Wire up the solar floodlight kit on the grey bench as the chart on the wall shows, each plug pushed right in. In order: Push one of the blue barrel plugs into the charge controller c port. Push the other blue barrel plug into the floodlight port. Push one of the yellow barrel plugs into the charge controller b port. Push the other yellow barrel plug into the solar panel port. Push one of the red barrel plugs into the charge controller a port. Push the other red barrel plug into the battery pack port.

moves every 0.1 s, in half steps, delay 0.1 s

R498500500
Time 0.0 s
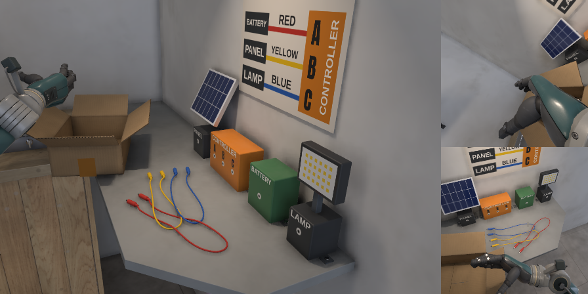C523 R388546480441482579580497560096t515488623i521606624m504606625r487607622l472604602e353599372

B503499500
B512495501
B525489501
B537484501
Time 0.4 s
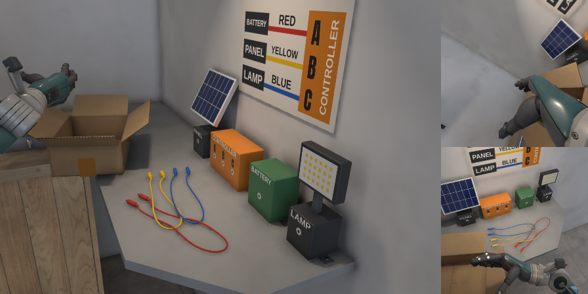C523 R391546480441483578580496560096t515488623i521606624m504606625r487607622l472604602e358599372

B546481502
B550479502
B552478502
B550478502
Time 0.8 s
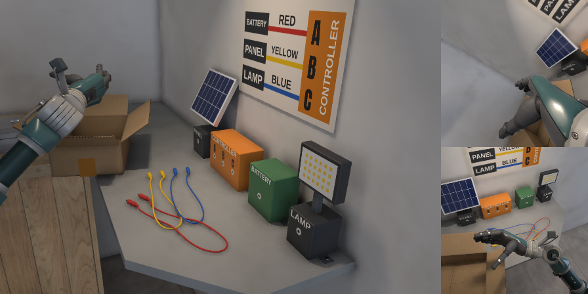C523 R416546483440482578580497560096t515488623i521606624m504606625r487607622l472604602e381599375

B545481502
B537484502
R490498502 B527489501
B515494501
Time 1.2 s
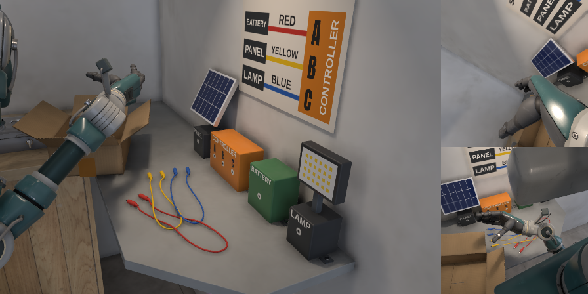C523 R434546486440482578579497561096t515488623i521606624m504606625r487607622l472604602e400599378

hold
hold
hold
hold
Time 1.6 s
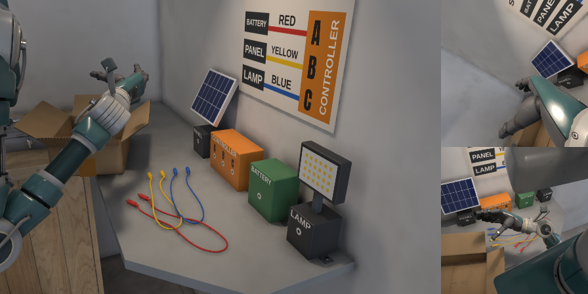C523 R433546486440482578579496561096t515488623i521606624m504606625r487607622l472604602e400599378

hold
hold
hold
hold
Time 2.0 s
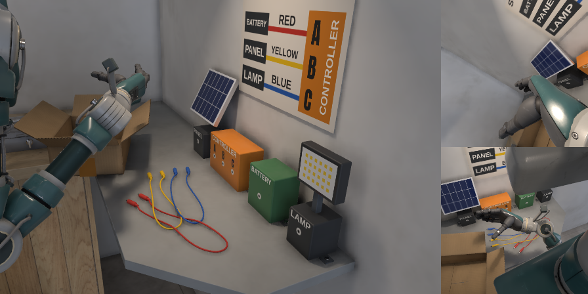C523 R434546486440482578579497561096t515488623i521606624m504606625r487607622l472604602e401599378

hold
Ri499500500m500495500r500499500
Ri497500500m500471496r500482501l500495503
Ri495500500m501447477r501452490l503467506
Rm502448460r502438461l507440489
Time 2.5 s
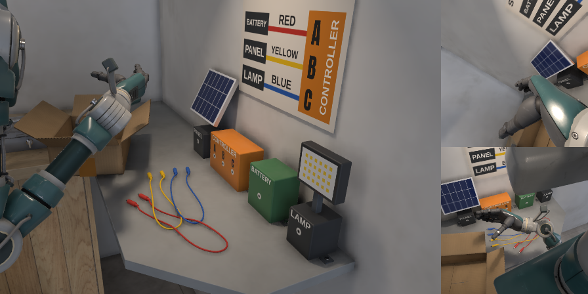C523 R434546486440482578579497561093t515488623i519606624m504586623r488595623l472601604e401599378

Ri497500500m502470456r502457449l507443460
Rm501490472r501483462l502472455
Rm500499489r501498481
Rm500499497l500501489
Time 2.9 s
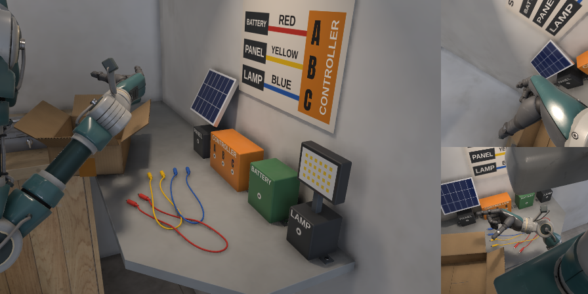C523 R434546486440482578579497561072t515488623i515605624m506544576r490540572l478538566e401599378

R500502502t500502501i500494502r500500496l501500496
R513518503492498492500t500507501i500488501
R531540507481498484500t500512501i500485500
R550564510471496476500t500514501i500489496
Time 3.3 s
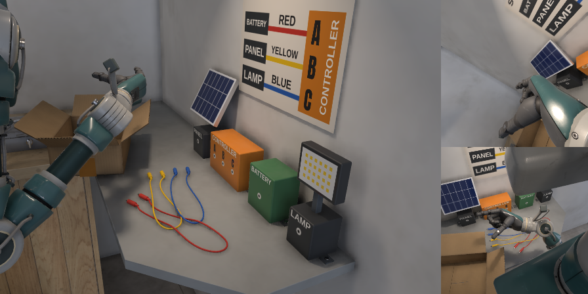C523 R436549487438488578579496562063t515491624i515595626m506543575r490540567l479539560e406599377

R563580513465496470500i500490488
R570590515460496465500i501489484e587484492
R570592515459494463500t500501497i501490487e583482501
R568592515459494463500t500505493i501490494
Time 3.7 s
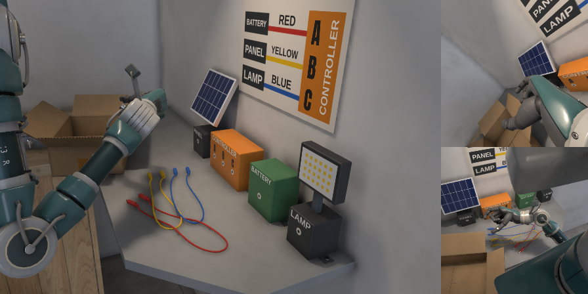C523 R450568489437523574575495566042t515504625i516579611m506543575r490540567l479539560e424596375

R568592515458496463500t501510485i501491498
R568592515458496463500t500510484i500495500
R567592518458496465500t500509488i500497500e559484528
R563594519460496465500t500509495e548488535
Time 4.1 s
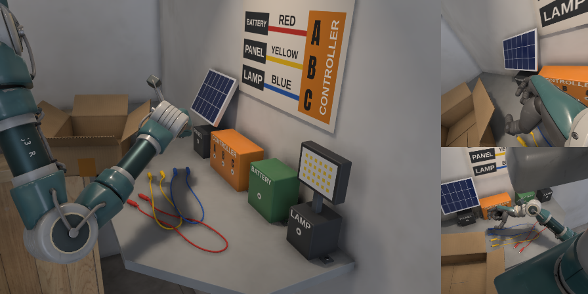C523 R466590492445559559571496570026t516515609i517570608m506543575r490540567l479539560e440591379

R559594520462496464500t501507499e542488537
R550588516465496470500t500503499i501494498m500500499r500501498l500500499e532490535
R537578515473498476500t500497500i500499500r500501500
R518560514483498484500t501503500e517494516
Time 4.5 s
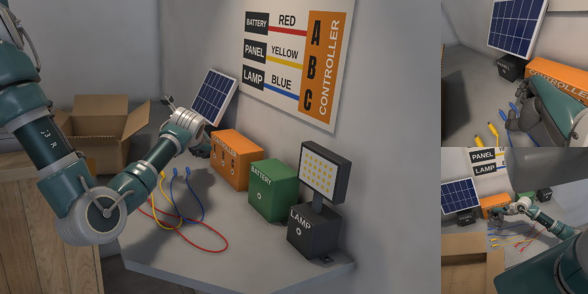C523 R479611494460583538568500574017t516523606i517566607m506543574r490540566l478539560e446589387

R502544510492500492500t501506499i501496499m500500499r500500499e517490502
R497524505t500501500i500501500m500500501r500499500e511492495
Rt500501500e504498499
Rr500500501
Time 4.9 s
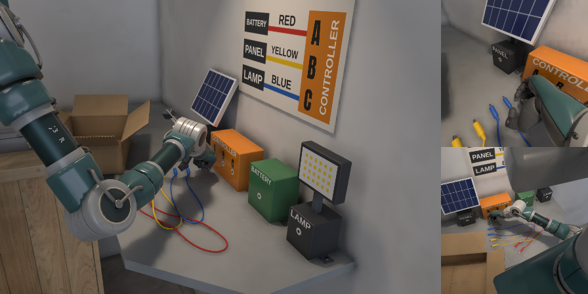C523 R480620496464587533567500574015t517525606i518566607m506543574r490540566l478539559e449588387

hold
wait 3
R494498501
hold
hold
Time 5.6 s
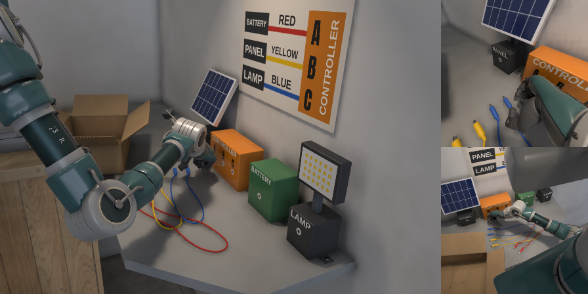C523 R480619496464587533567500574015t517526606i517568608m506543575r490540566l478539559e449588387

hold
R496500501
R495504503
R493506504
R493508506
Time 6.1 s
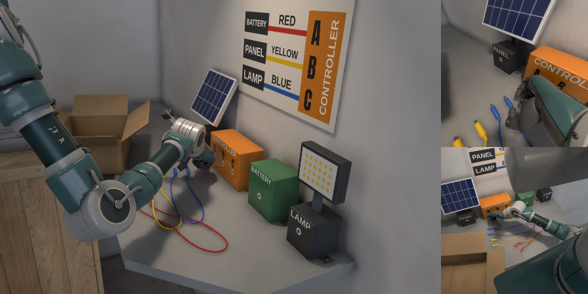C523 R479620497464587533567500574015t517526606i517568608m506543575r490540566l478539559e448589387

R493508506
R493508506
R493508506
R493508506500498500500
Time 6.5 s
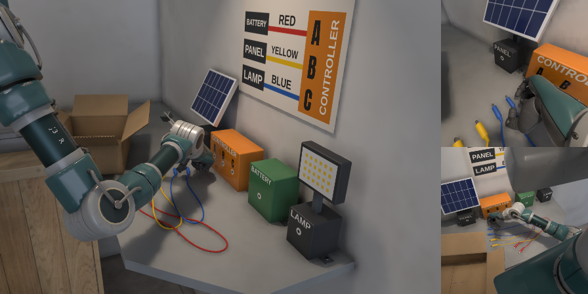C523 R479622498464587533567500574015t517526606i517568608m506543575r490540566l478539559e448589388

R495508503
R495508503
R495508503
R495508503
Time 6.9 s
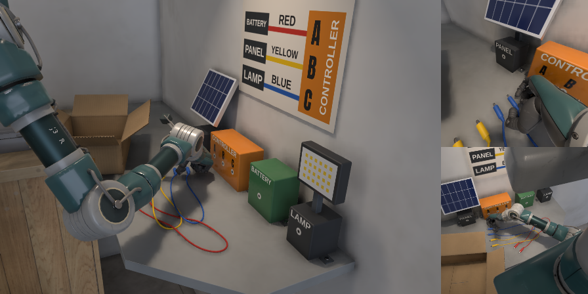C523 R478624498464587532567500574015t517526606i517568608m506543575r490540566l478539559e447589389

R496508501
R496508501
R496506501e509494496
R498506500e514490492
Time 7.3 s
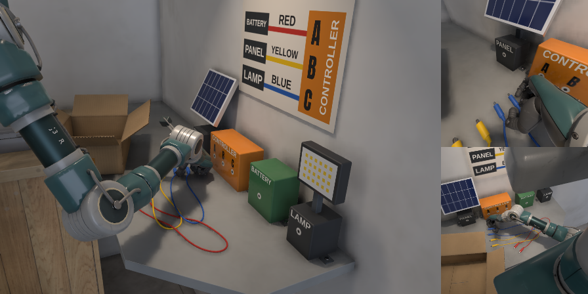C523 R477626499464587532567500574015t517526606i517568608m506543575r490540566l478539559e447589388

R500506500e513490495
R498506500e506496499
R496506501
R496506501
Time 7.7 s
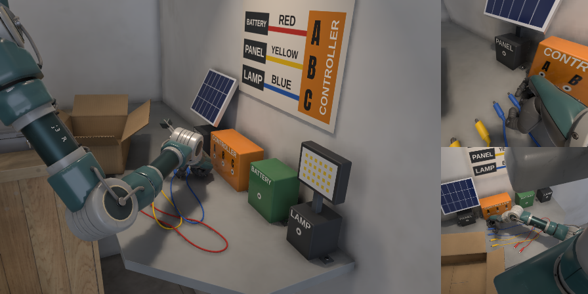C523 R478627499464587533567500574015t517526606i517568608m506543575r490540566l478539559e449588388

R496498501
hold
hold
hold
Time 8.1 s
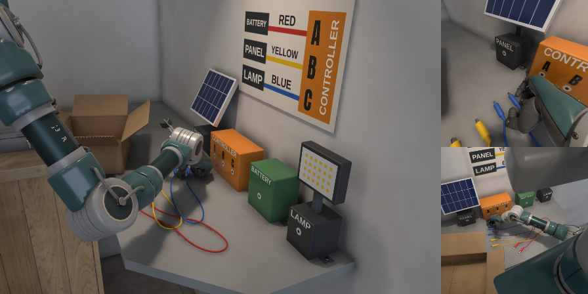C523 R478627499464587532567500574015t517526606i517568608m506543575r490540566l478539559e449588388

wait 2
R498500500t500505500i500495500
R498502500
Ri500495500
R496502501t500502500i501495500
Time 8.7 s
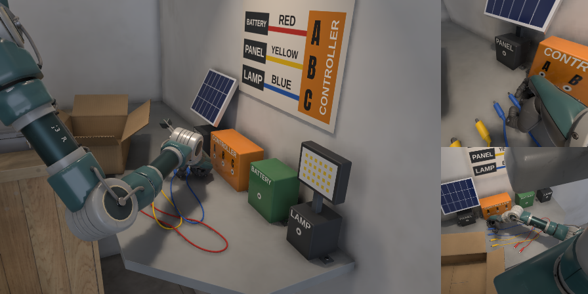C523 R478627499464587533567500574009t518529606i518564608m506543574r490540566l478539559e449588388

Ri501495500
Rt500502500i501495500
Rt500503500i501495500
Rt499500500i500497500
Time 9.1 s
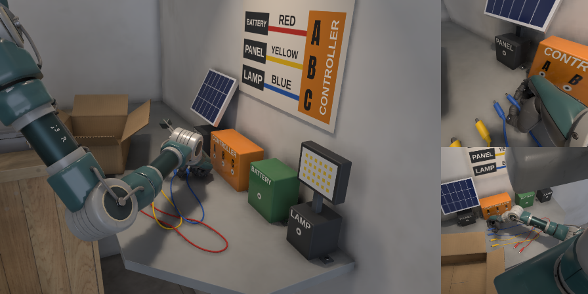C523 R478627499464587532567500574005t518531606i519559608m506543574r490540566l478539559e449588388

Rt500506497i501493496m500500498r500500498l501500499
R498498500t501514493i502487491m500500497r500500497l501500497
R498474499500502500500t503520489i504483487m500500497r500500497
R498450499500506500500t502514493i502487491m500500497r500500497l501500497
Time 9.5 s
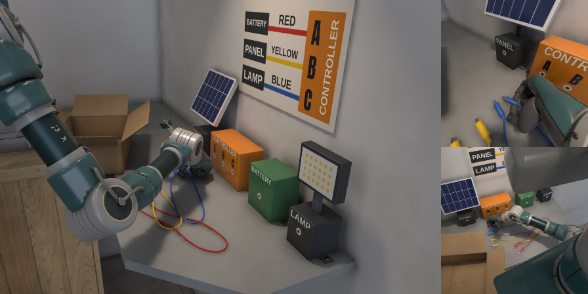C523 R478627499464587532567500574000t517534605i520556607m506543572r490540564l479539557e449588387

R503444489499522502500t502511495i501488494m500500497r500500497
R507452478500540506500t502508497i501491496m500500497r500500497l500500498
R509470471500552508500t502509496i502490495m500500497r500500497l500500498e455524493
R511488472500552508500t502511495i502488493m500500497l500501498e449528503
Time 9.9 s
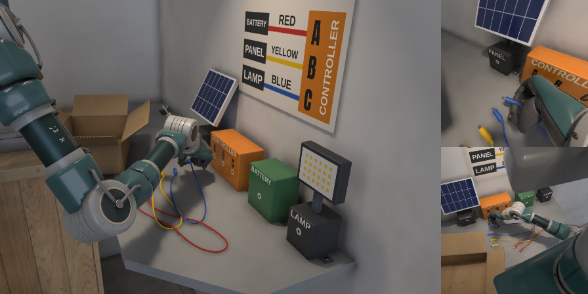C523 R480616495469586539581503559000t517535606i519556608m506543568r490540561l479539555e445590385

R509498479500542506500t502513493i503487491m500500497r500501497l500501498
R505500486499530504500t503515491i503485489m500500497l500501498
R502498491499522504500t503515491i501485489m500500497r500501498e503498495
R503494495499520502500t503510495i502489493r500501498l500501498e559464472
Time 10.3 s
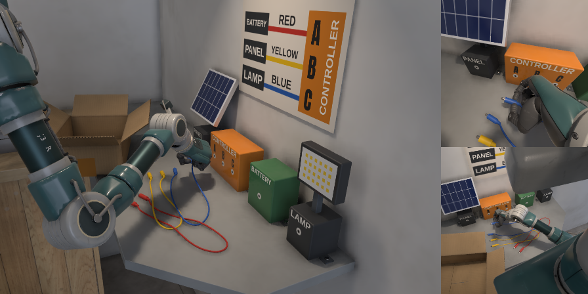C523 R482615491477585547594507533000t517535605i519556608m506543565r490540558l478540552e439593385

R503492495499520502500t502508497i502491495m500501498e618416453
R500496494499520502500t502509496i502490494r500501499l500501499e644380457
R501500489499520504500t502511494i502488492m500501500r499502500e631370479
R503500487499520504500t502513493i502486491m500501500e604380496
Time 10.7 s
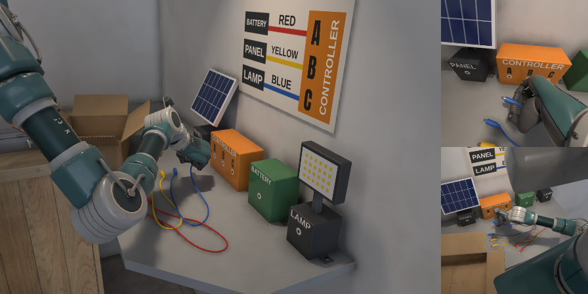C523 R483614490483585549598509519000t518535606i519556608m506544562r490542556l478542550e466571378

R503498487499518504500t503515491i503485489e575402510
R503498489499518504500t503517490i503483488e547432513
R503498487500522506500t503516491i503484489r500500499e526460514
R506498482500536506500t502511494i502488492m500500499r500501499e512486513
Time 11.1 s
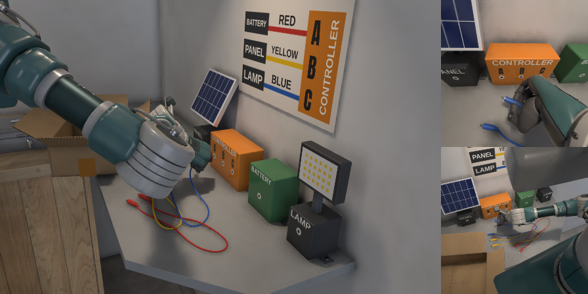C523 R485614487488585551599511504000t518535605i519556608m506545562r490543556l478542550e477556381

R510496477498548509500t502508497i502491495
R510496475498554509500t502509496i502490494
R508496475498556509500t502511494i501488492m500500501
R510496475498556509500t502514492i499486490
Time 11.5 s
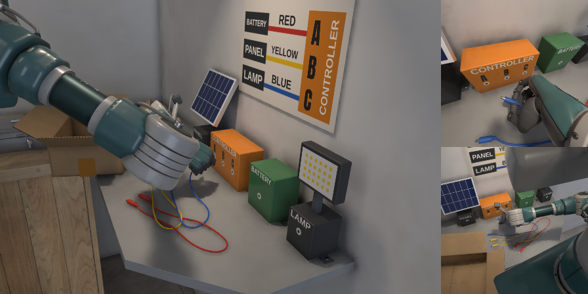C523 R488614482502585553593517469001t518535606i523555608m506545561r490544555l478542550e476559385

R510496475498554509500t503516491i500485489
R510496475499554511500t503517490i502483488e509494529
R510496477499556511500t504519488i504482486e522472536
R513494478498556509500e524466535
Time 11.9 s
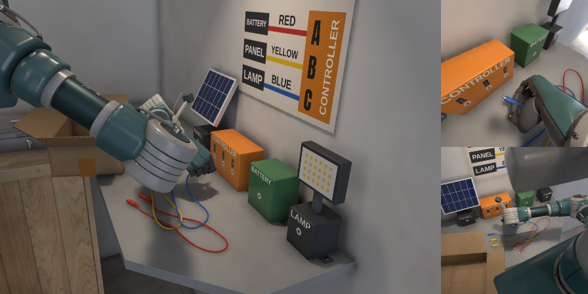C523 R491613476517586548572523434000t518535606i519555608m506545563r490544555l478542550e478558391

R513496480498552509500i504482487e519470532
R519502485498546507500t503519489e518470528
R525508494500536506500t503517490i504484488e516468529
R528514503499520504500t502512494i503487492m500500499e515470525
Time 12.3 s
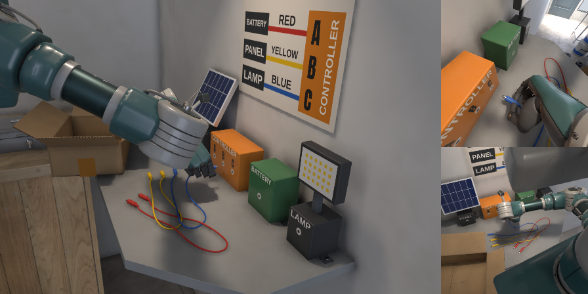C523 R496613471528588539542525413000t518535606i519555608m506545563r490544555l478542550e482551397

R525514510499508502500t502509496i502491494r500500499e511476520
R514508507500502500500t502508497i502492495e505488511
hold
Rt501508496m500500501r500500501
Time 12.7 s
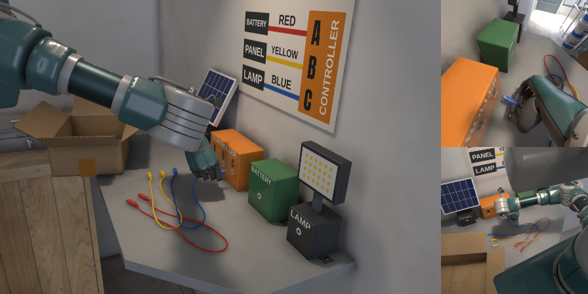C523 R501616473530588537535525410000t518535606i519556608m506545562r490543555l478542550e483548400

Ri501491494
R498500500499498502500
R502500500496492507500
R504498499493484514500
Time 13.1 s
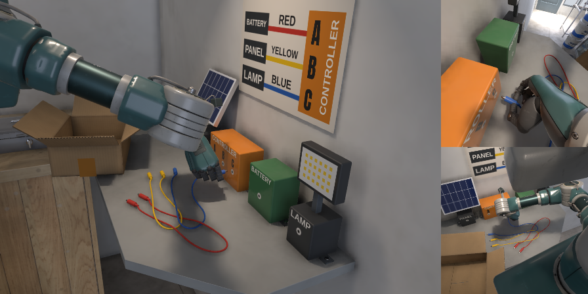C523 R501616472528589536536525410001t518535606i519555608m506545563r490543556l478542550e483548400

R506498500494484516500
R508498500495488512500
R502498501498492507500
hold
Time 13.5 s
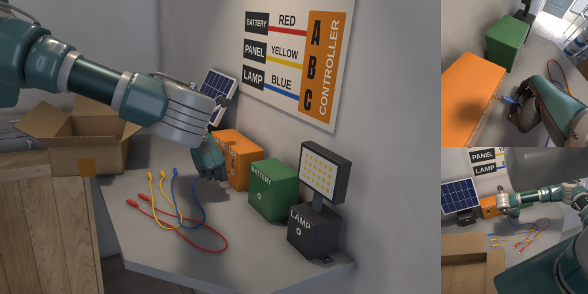C523 R503616472516592535543525413001t518535606i519555608m506545563r490543556l478542550e484546399

hold
hold
R502500501
R507502502498500499500
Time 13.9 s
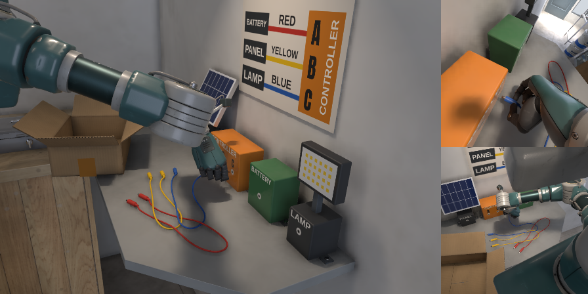C523 R503616472515593535543526414001t518535606i519555608m506545563r490543556l478542550e484546399

R505500503
R503498503
R503498503
R503498505
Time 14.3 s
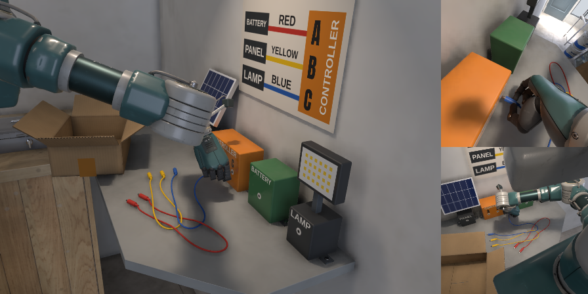C523 R504616473515593534543525413001t518535606i519555608m506545563r490543556l478542550e484546400

R503498503
R503498503
Rt503510495i502489493
Rt503512494i502488492
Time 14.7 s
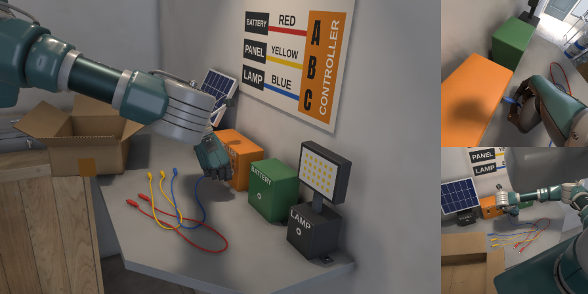C523 R505616473515593534543525413001t518535606i519555608m506545563r490543556l478542550e484546400

Rt503515492i503486490
R500498502t503517491i503484489
Rt503519489i504482486
hold
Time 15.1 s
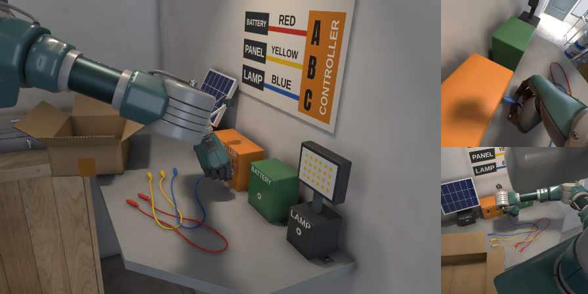C523 R505616473515593534543525413000t518535606i519556608m506545563r490543556l478542550e484546400

R500498502t504521488i505480486
R503498503
hold
R505498503
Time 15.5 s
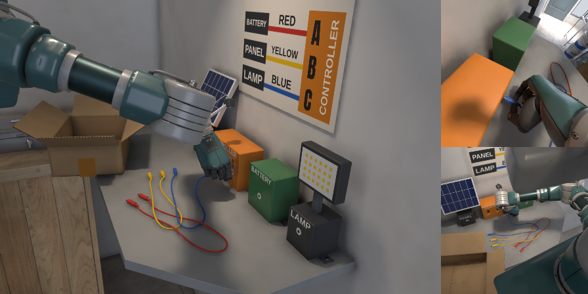C523 R505616473515593534543525413000t518536606i519556608m506545563r490543556l478542550e484546401

hold
R507498504
R508498506
R510496506
R512496505
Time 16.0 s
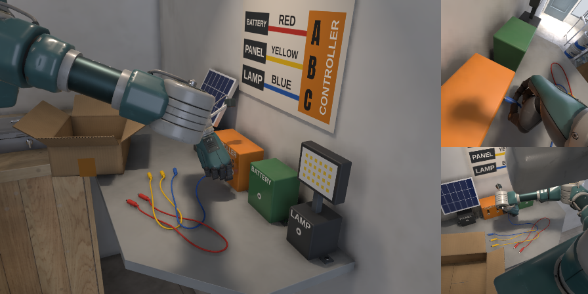C523 R506616474515593534543525413000t517536606i519556608m506545563r490543556l478542550e484545401

R514498507
R515498509
R515496509
R512498507
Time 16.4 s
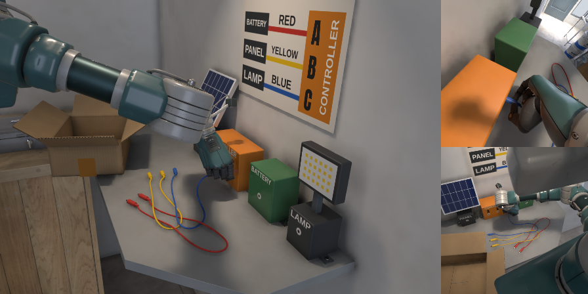C523 R507616474515593534543525413000t517536606i519556608m506545563r490543556l478542550e484545402

hold
hold
R507498504t504516491i503484489
R505498503t501506498i501494497
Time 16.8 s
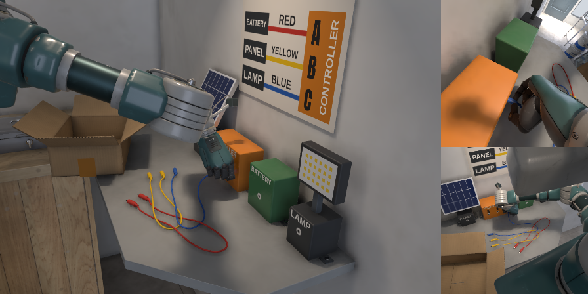C523 R507616474515593534543525413000t517536606i519556608m506545563r490543556l478542550e484545402

R503498503t500499500i500501500
R502498501t500499500
R500498502t501498500i500502500
R496494499t501497500i500502500
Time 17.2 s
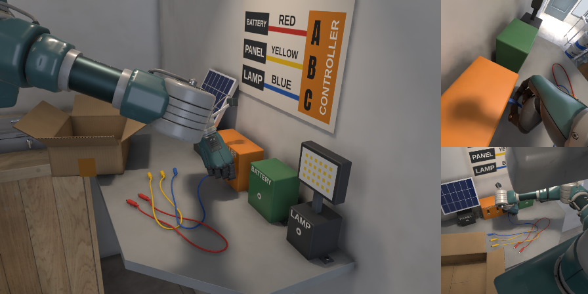C523 R508616474515593534543525413002t516534606i518557609m506545563r490543556l478542550e484545402

R490472492500498500500t500494500i499507499m500499502r500499501l500499501
R484454486502492500500t500494501i499507499m500499505r500500503l500499503
R473456492501474496500t500498500m500500506r500499504l501497504
R465472501500456492500t501501500m500500506r500499503l501498505
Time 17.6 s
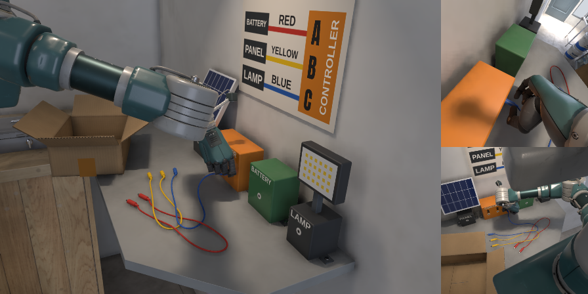C523 R506610473514592535548525416011t516528606i518564608m506544566r490543558l478541552e485542397

R461490510500446492500m500500506r500498506l501499503
R462502514500444492500t501497500i500503500m500499505
R463504518502444491500t500494501i500505500r500498503l500500502
R463504518502444491500t500495500r500500502
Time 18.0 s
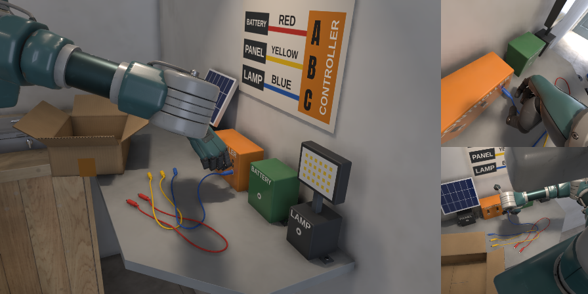C523 R498608475504592539578521441013t517528606i517567608m506544573r490541564l479539556e486539391

R463504516502446491500i499502500r500500502
R463506516501446489500l501500502
R465506515502444491500
R465504517502444491500
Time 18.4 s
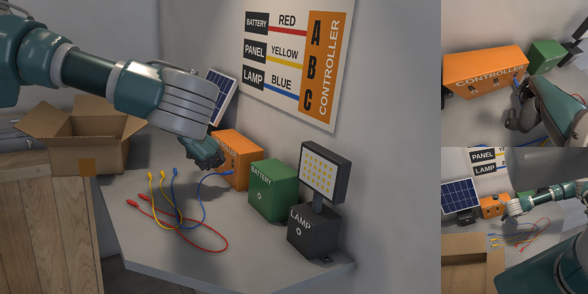C523 R490609478494591540596516478018t517524606i517570608m506543574r490540566l479539559e485538386

R468504519502446493500
R472506520505446495500
R477504522507444496500e500482477
R479504522507444496500e502478485
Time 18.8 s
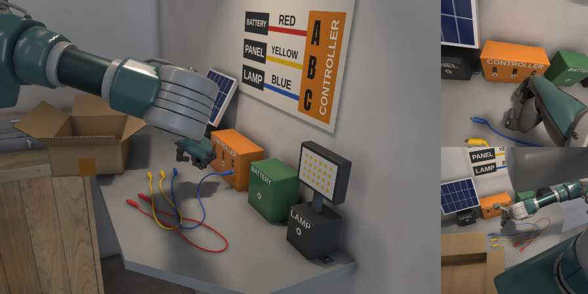C523 R483611482481591537597512520018t517524606i517570608m506543574r490540566l479539559e485536382

R479504524510444498500e502480493
R479504524510446498500
R479504524508446498500
R480504526508444498500
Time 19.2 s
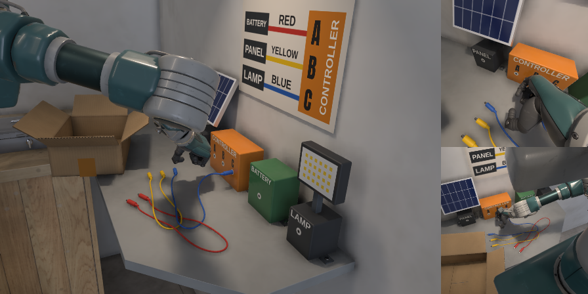C523 R479612487468589532581507558018t517524606i517570608m506543574r490540566l479539559e486531383

R480506526508444498500
R478506526508448498500
R478512526508454498500
R479520522506462499500
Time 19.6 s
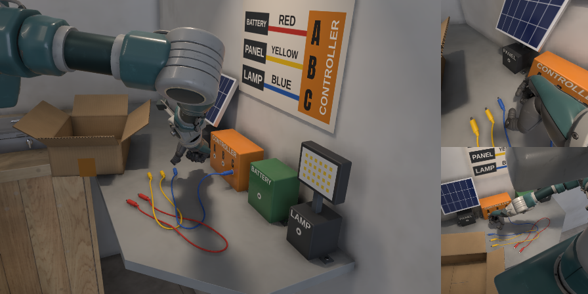C523 R474613492458588523552502586018t517524606i517570608m506543574r490540566l479539559e489520397

R483526513504476499500
R485530506502490500500
R488522501
R494506501
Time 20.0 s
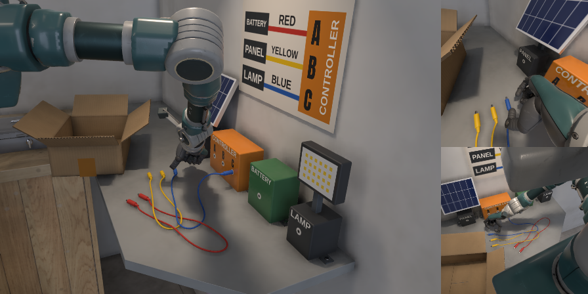C523 R471619494455588518538500593018t517524606i517570608m506543574r490540566l479539559e489520404

hold
hold
R491506504500506500500
R489512505500514500500t500503499i501497499m500500499r500500499
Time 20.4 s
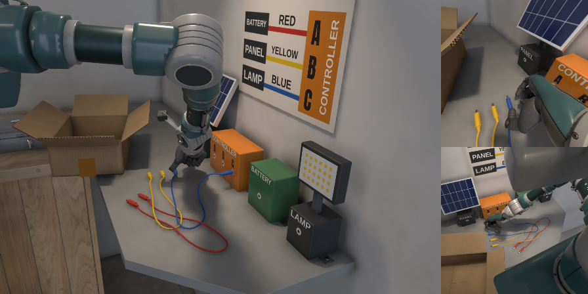C523 R471620494456588519539500592018t517524606i517570608m506543574r490540566l479539559e489523403

R490518502500520500500t499500500i500499500m500500501e487588443
R492522502500522500500t500501500e481592443
R492524502500516500500m500500501
R493522506501510498500
